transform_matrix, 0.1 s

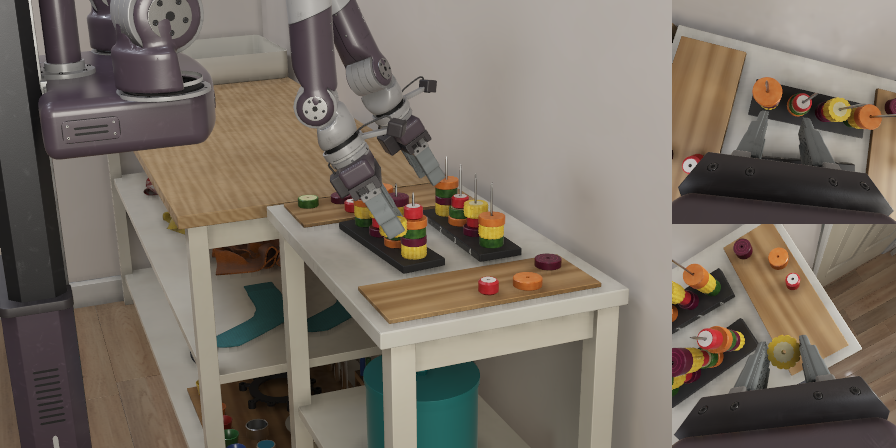R 398 -184 115, 47 -16 -87, -33 -94 0, 43. L 562 59 111, 51 2 -86, 5 -100 1, 44. Base. Camera -131 -1592 638, 28 90 -33, 95 -31 -4
right matrix: 0.817 -0.332 0.471 0.398 -0.290 -0.943 -0.161 -0.184 0.498 -0.005 -0.867 0.115; gripper: 0.043
left matrix: 0.861 0.053 0.507 0.562 0.049 -0.999 0.021 0.059 0.507 0.007 -0.862 0.111; gripper: 0.044
base: 0.000 0.000 0.000

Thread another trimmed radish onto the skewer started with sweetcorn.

right matrix: 0.838 -0.255 0.482 0.426 -0.223 -0.967 -0.123 -0.151 0.497 -0.005 -0.868 0.150; gripper: 0.040
left matrix: 0.853 0.140 0.502 0.529 0.122 -0.990 0.070 0.103 0.507 0.002 -0.862 0.104
